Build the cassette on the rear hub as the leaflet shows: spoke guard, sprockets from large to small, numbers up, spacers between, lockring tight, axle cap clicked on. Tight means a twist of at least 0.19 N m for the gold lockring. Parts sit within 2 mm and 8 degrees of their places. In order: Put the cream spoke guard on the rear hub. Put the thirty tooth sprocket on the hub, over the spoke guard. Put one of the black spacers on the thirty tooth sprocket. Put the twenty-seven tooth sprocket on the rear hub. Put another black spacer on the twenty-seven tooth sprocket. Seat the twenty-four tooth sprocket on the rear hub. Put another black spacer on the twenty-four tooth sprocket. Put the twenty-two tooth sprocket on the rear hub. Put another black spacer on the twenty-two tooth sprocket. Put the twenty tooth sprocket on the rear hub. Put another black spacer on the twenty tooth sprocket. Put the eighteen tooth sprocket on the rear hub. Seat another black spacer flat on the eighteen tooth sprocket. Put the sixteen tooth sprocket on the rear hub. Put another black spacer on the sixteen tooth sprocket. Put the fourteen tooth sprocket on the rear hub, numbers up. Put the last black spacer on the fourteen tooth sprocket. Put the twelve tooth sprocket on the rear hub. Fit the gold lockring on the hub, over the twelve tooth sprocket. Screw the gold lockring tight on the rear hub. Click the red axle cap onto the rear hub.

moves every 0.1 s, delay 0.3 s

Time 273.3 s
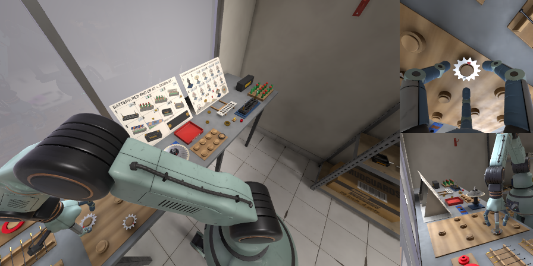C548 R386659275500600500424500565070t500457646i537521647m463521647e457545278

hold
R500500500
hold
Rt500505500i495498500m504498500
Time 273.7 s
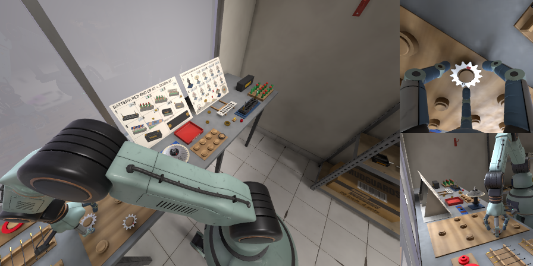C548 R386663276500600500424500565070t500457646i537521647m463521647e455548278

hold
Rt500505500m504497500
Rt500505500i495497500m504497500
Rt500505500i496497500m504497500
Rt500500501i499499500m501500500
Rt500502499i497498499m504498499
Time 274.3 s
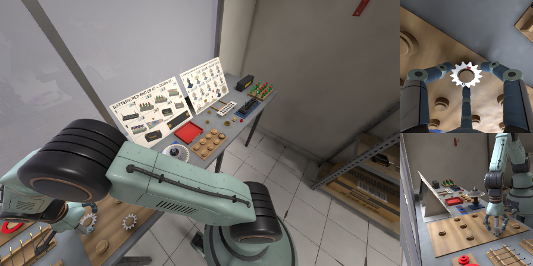C548 R386663276500600500424500565061t500462647i533520647m466520647e455548278

hold
hold
Rm503498499
hold
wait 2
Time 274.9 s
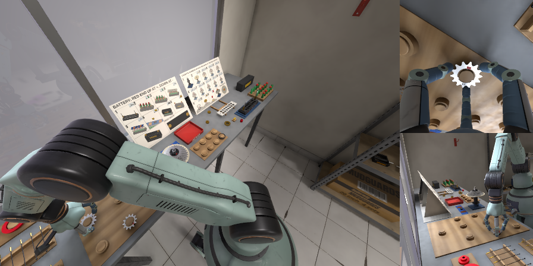C548 R386663276500600500424500565058t500463646i532518647m468518647e455548278

R500499501
R500497501
R500497500
R500497500
R500497500
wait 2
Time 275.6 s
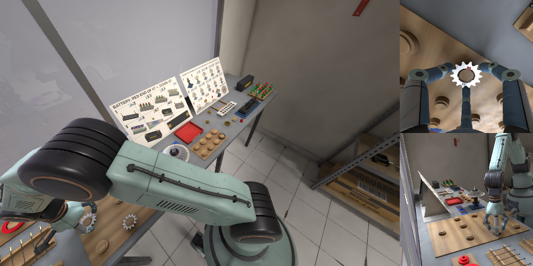C548 R386663276500600500424500565058t500463646i532518647m468518646e455547278

hold
R501489500
R503477502499499501500
R511469508499495500500
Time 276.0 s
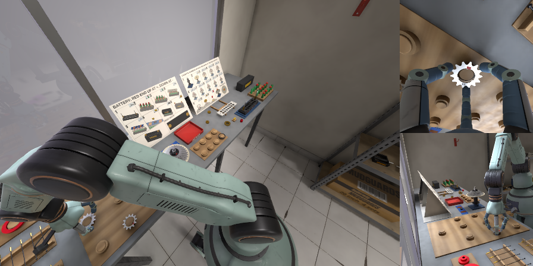C548 R386662276500600500424500565058t500463646i532518647m468518646e456547279

R519464516500491500500
R525462521500488500500
R530462524500485500500
R532464525500484499500
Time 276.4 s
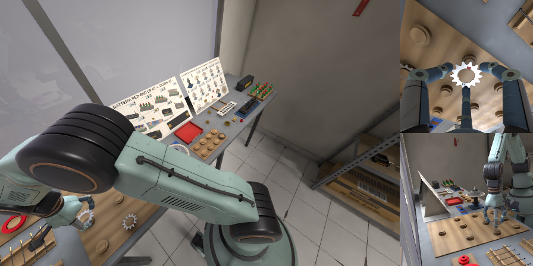C548 R389652278500600499421500561058t500463646i532518647m468518646e460541280

R532465526500483499500
R534468527501482499500
R536472529501481499500
R538478530500481499500
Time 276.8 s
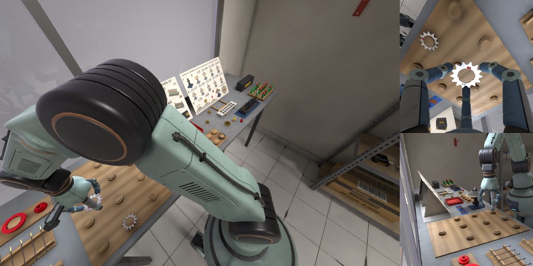C548 R404634290499600499408499539058t500463646i532518647m468518646e478525284

R538483531500482499500
R539487532500482499500
R540491532500481499500
R541495533501481499500
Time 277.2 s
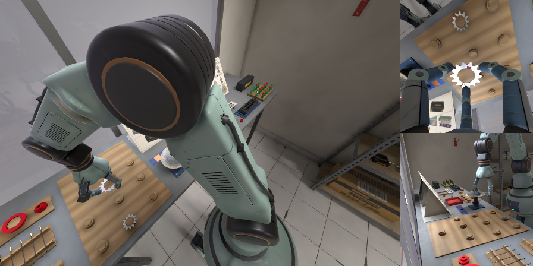C548 R418624301499600499401499515058t500463646i532518647m468518646e490518286

R542498534501481500500
R542500534500482500500
R542501534500482499500
R542501534501483499500
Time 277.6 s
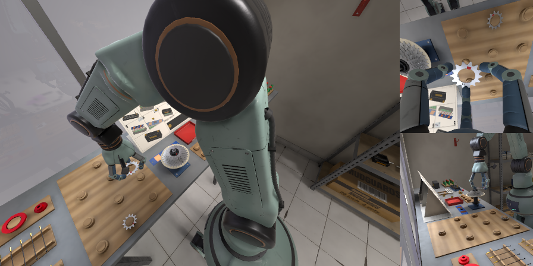C548 R435621315499600499401499487058t500463646i532518647m468518646e503513287

R542501534501484499500
R541502533501485499500
R538504531501487499500
R528508522501491499500
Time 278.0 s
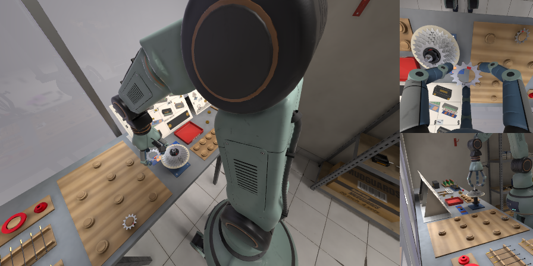C548 R453621330498600499408498461058t500463646i532518647m468518646e512510287

R518513515501494499500
R509518508
R503521503
R500520501
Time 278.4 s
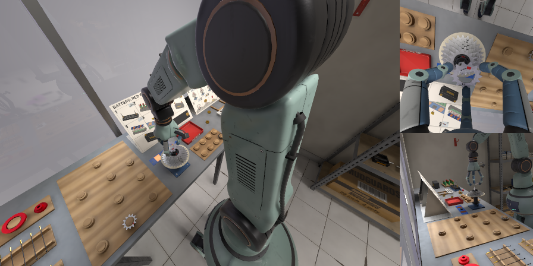C548 R468623341499600499416498446058t500463646i532518647m468518646e515510288

R500517500500500500500
R500510500
R500503500m502497500
hold
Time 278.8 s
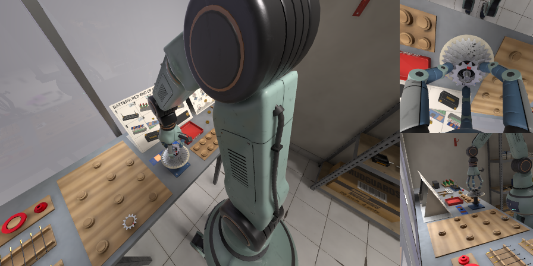C548 R469632342499600499416499445058t500463646i532518647m468518646e512512292

hold
R500500500
R500501499
R501501499
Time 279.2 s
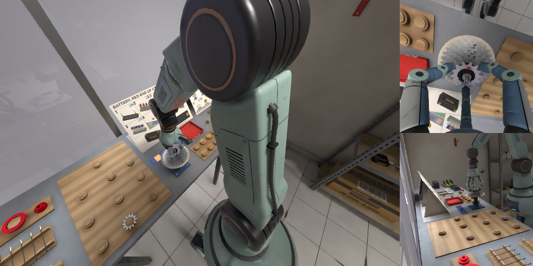C548 R469634342499600499417499445058t500463646i532518647m467518647e511512294

R501502499m504499499
R500503500
hold
hold
hold
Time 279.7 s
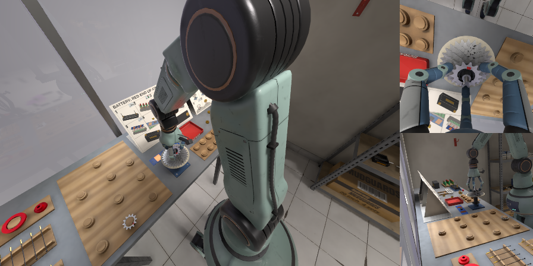C548 R469634342499600499416499445058t500463646i532518647m467518647e511512294

Rt500502500m502499500
Rt500501500i499500500m501499500
Rt500499500i501501500m499501500
Rt500497500i503502500m497502500
Rt500496500i504502500m496502500
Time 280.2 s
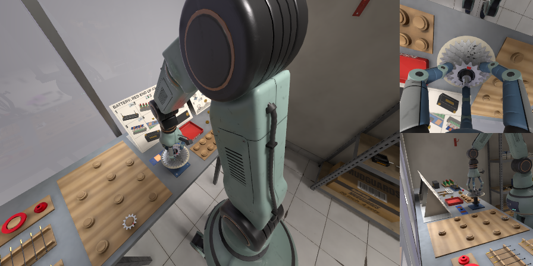C548 R469635342499600499416499445058t500463646i532518647m468518647e510512294

hold
hold
Rt500499500
Rm500501500
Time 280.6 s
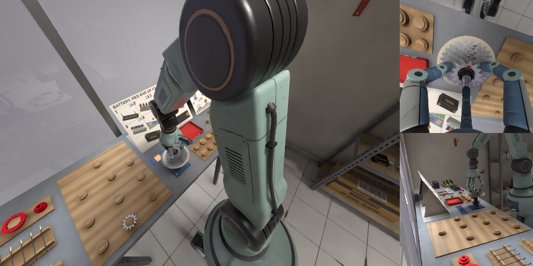C548 R469635342499600499416499445064t500460647i534520647m465520647e510512294

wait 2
R500497500
R500492500
R500483500
R500476500
R501477500
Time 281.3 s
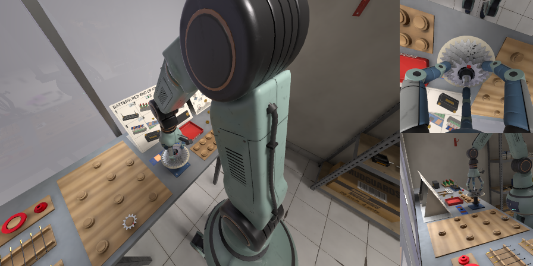C548 R469634342499600499416499445067t500458646i536521647m464521647e511512294

R501483500
R500491500
hold
hold
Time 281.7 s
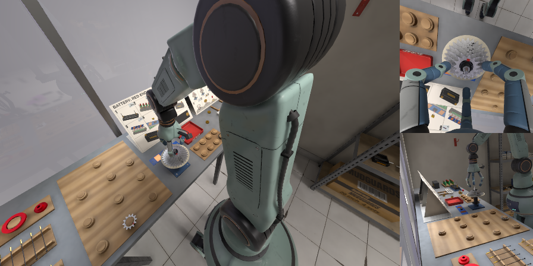C548 R469625342499600499416499445067t500458646i536521647m464521647e514510289

hold
Rt500497501i502501501m498501501
Rt500488503i510506502m490506502
Rt500478503i523513502m478513502
Rt500468500i529517500m470517500
Rt500473498i525514498m475514498
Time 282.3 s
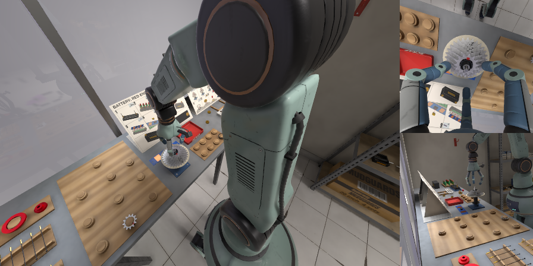C548 R469623342499600499417499445068t500458647i536521647m464521647e515510288

Ri515509497m484509497
Rt500491498i507504498
Rt500495499
hold
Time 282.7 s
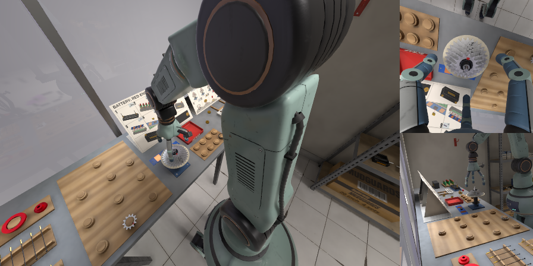C548 R469623342499600499417499445132t500427649i564537649m435537649e515510288

Rt500500499
R504500503t500513500i490494500m510494500
R511500509500499500500
R521500516500498500500t500511500i491495500m509495500
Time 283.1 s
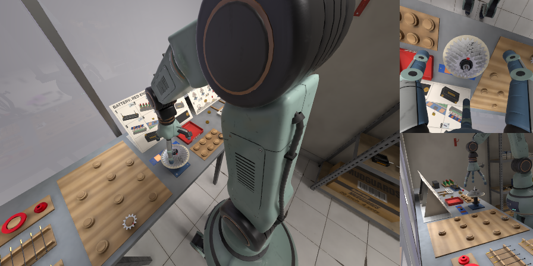C548 R469623342499600499417499445142t500417647i571541647m429541647e515510288

R532500524500497500500t500507499i491495499m508495499
R538500528500497500500t500506500i491495500m509495500
R540500530500496500500t500505500i491495500m509495500
R540500531501495499500t500506500i490494500m510494500
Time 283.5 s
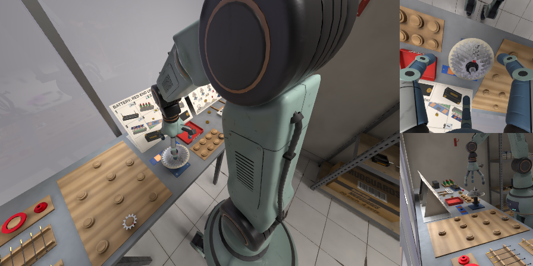C548 R474623346499600499417499444125t500430647i561535647m439535647e516510289

R540501531501495499500t500507500i490495500m509495500
R540502531501495499500t500508500i490494500m509495500
R540505531501495499500t500508500i490494499m510494500
R539509530501495499500t500508500i490494495m510494497
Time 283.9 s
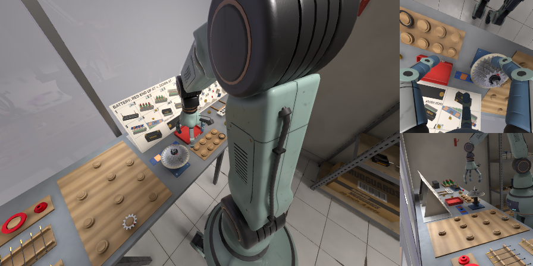C548 R491623359498600499421498439104t500437647i551529647m449529647e517511293

R538513530500495499500t500508500i490494491m510494493
R537519529500495499500t500508500i489494487m510494488
R534525527501495500500t500511495i496498494m509495488
R531531524501495500500t500512491i497498494m503498494
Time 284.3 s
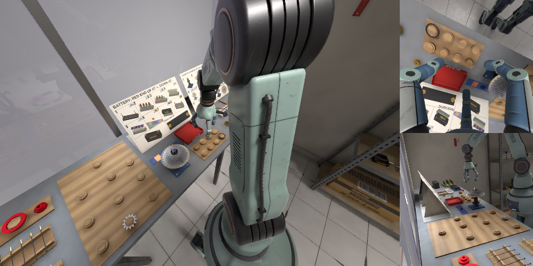C548 R509626372499600499426498433079t500447647i538522646m461523646e519513302

R527536521501495499500t500512489i499499498m502499497
R523540519501496499500t500509493m501499499
R521542517t500503501i497499499m503498498
R516538512501499500500t500499500i499500499m501500499
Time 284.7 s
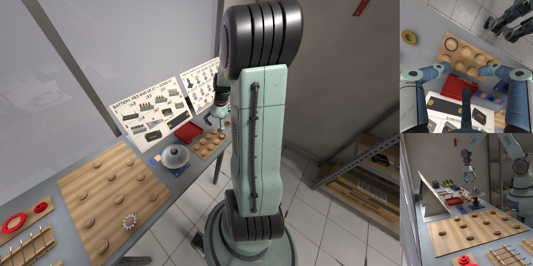C548 R524636383498600498431498427055t500460642i529517635m472516634e522519316

R509529507t500501496
R503518503t500501498i498499499m502499499
Rt500500499i501500500m499500500
Rt500501498
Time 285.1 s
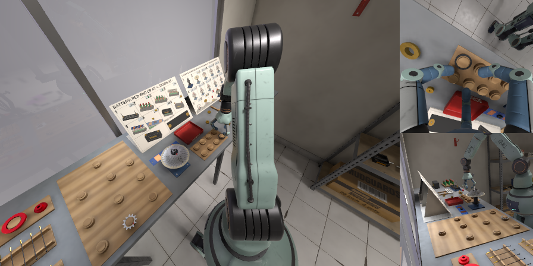C548 R533653390499600498434498425047t500466638i527516633m474515632e526528330

hold
Rt500501498
R500503500
R500507500500500499500
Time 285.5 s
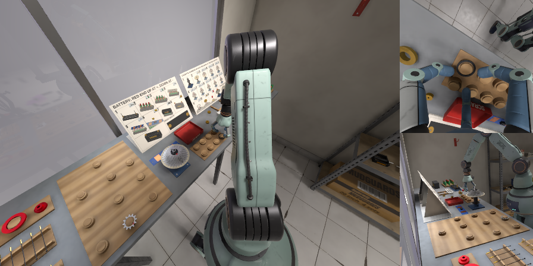C548 R534657391499600499434498425047t500467635i527515632m473515632e527530333

R500511500
R501514500
R501514500
R501512501501500499500
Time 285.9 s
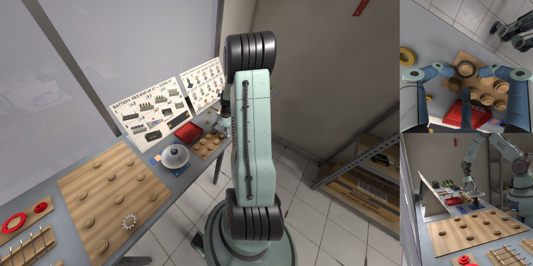C548 R534660391500600499434499425047t500468633i527516632m473515632e527532335

R500508500
hold
hold
hold
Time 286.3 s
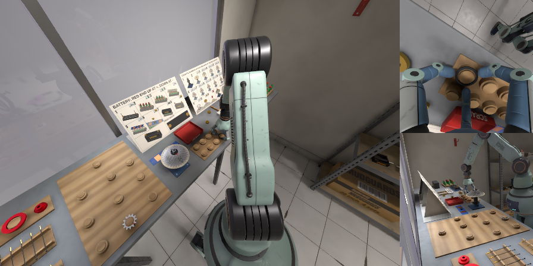C548 R534665391501600500434500425047t500468633i527516632m473515632e526534337

Rt500504500i496498500m504498500
hold
Ri496498500m504498500
Rt500506500i496498500m504498500
Ri496498500m504498500
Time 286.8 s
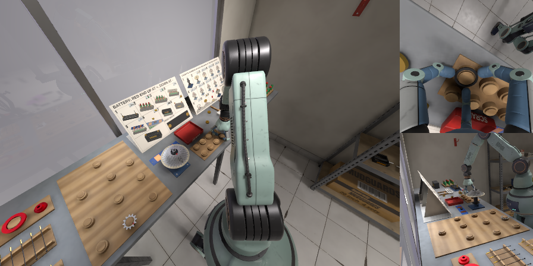C548 R534665391501600500434500425044t500470633i526515632m474515632e526534337

Rt500501499i498499499m501499499
Rt500502498i497498498m503498498
hold
Rt500502499
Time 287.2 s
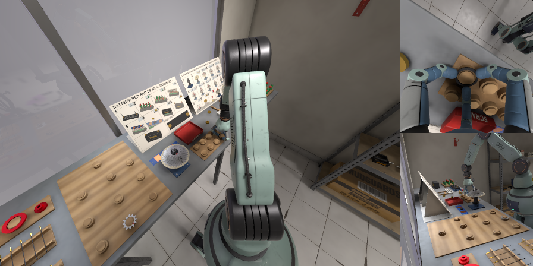C548 R534665391501600500434500425038t500474634i523514633m477514633e526534337

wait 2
R500499500
R500498500
R500497500
R500494500
R500486500
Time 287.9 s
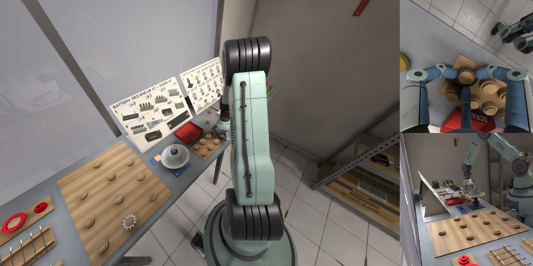C548 R534665391501600500434500425038t500473633i523514632m477513632e526534337

R498478499
R492466494
R485458488
R480455484
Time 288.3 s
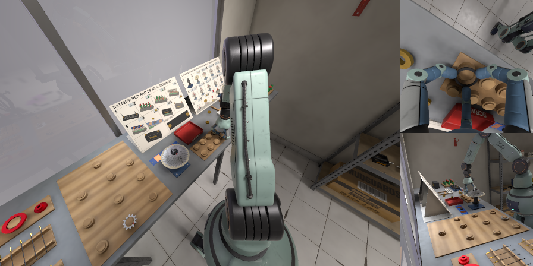C548 R534660391501600500434500425038t500473633i523514632m477513632e526532335

R477456483
R474459480499500501500
R470463477
R466470474
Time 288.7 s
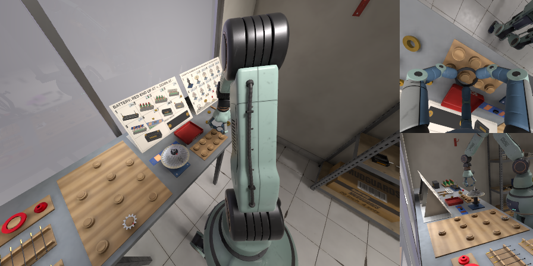C548 R526640385501600501434501425038t500473633i523514632m477513632e523520319

R462477472
R459483470
R458489469
R458495468
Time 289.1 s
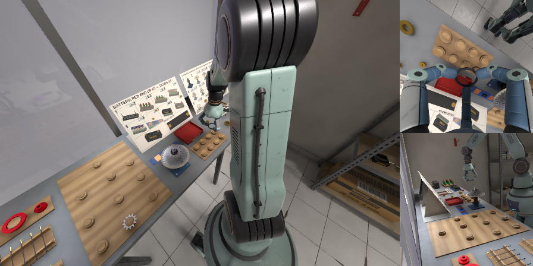C548 R514628375500600500434500425038t500473633i523514632m477513632e520515307

R458498468
R457499468
R457500468
R459501470
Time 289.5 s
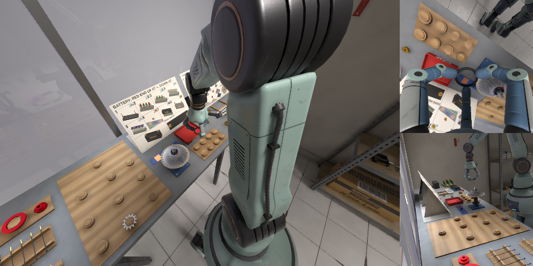C548 R495623362500600500434500425038t500473633i523514632m477513632e518511295

R463503472
R471506478
R480510485
R488515492
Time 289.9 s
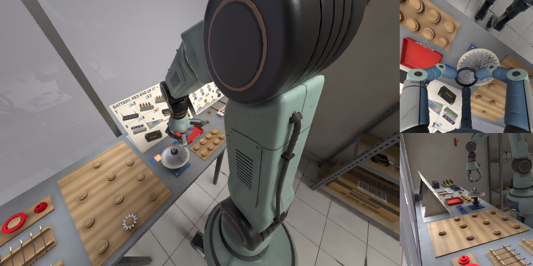C548 R478623348500600500434501425038t500473633i523514632m477513632e517510289

R494519496
R498520499499500501500
R499517500
R500510500
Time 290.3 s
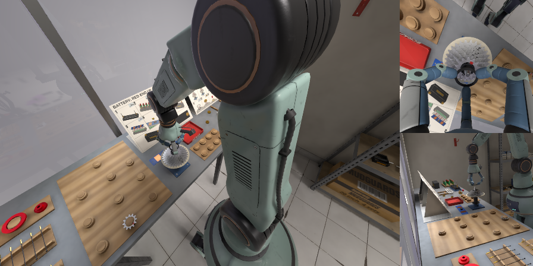C548 R470628342500600500434500425038t500473633i523514632m477513632e514511290

R500503500
hold
hold
R500501500
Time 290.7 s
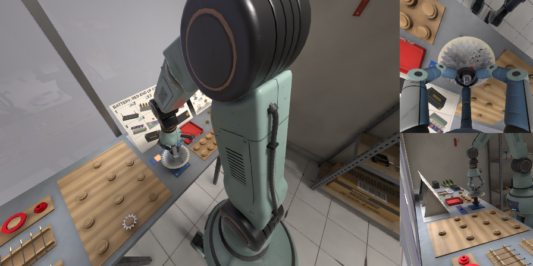C548 R470634342499600499434499425038t500473633i523514632m477513632e511512293

R499501500
R499502499
R500504500
R500505500
R500505500
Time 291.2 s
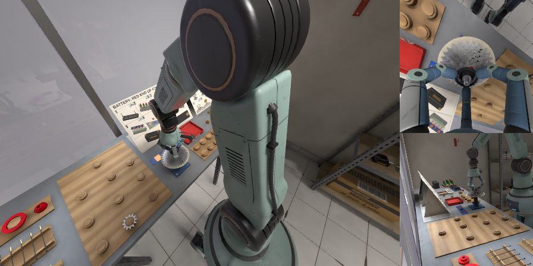C548 R469634342499600499434499425038t500473633i523514632m477513632e511512294

R500504500
hold
hold
hold
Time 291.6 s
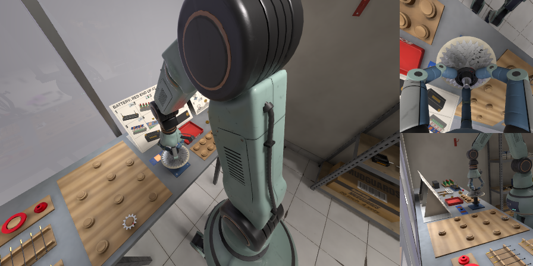C548 R469636342499600499434499425038t500473633i523514632m477513632e510513295

Rt500501499i499499499m502500499
Rt500500501i499500500m501500500
Rt500498500i502501500m498501500
Rt500496500i504502500m496502500
Rt500496500
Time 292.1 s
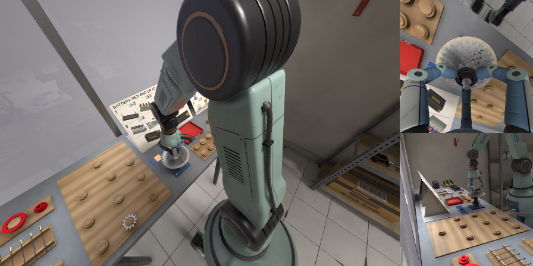C548 R469637342499600499434499425038t500473633i524513632m477514632e510513295

Rt500497500
hold
hold
hold
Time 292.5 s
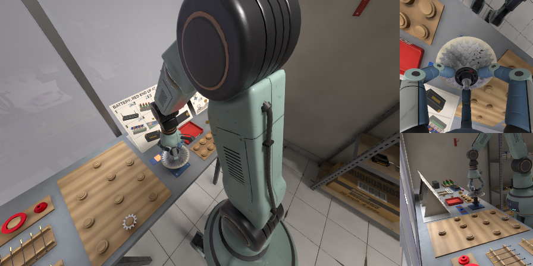C548 R469637342499600499434499425046t500469633i527515632m473515632e510513295

hold
R500498500
R500494500
R500486500
R500475500
R500472500
R500476500
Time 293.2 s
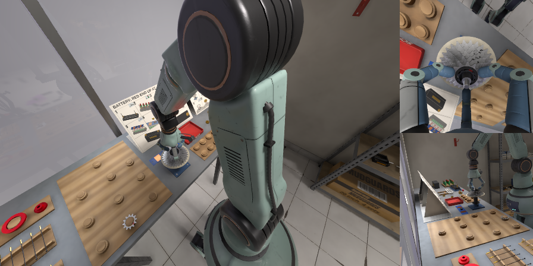C548 R469635342499600499434499425047t500469633i527516632m473516632e510512294

R500485500
hold
hold
hold
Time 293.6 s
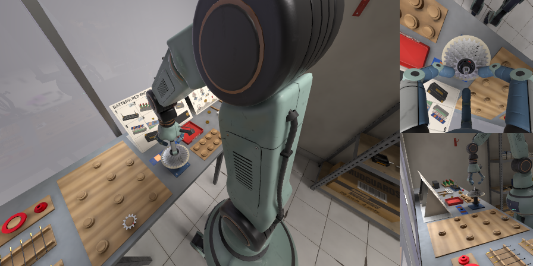C548 R469624342499600499434499425047t500469633i527516632m473516632e515510288

R494500491t500499501i501501501m498501501
R487500480500502500500
R480500467500504500500t500499501
R475500458500506500500
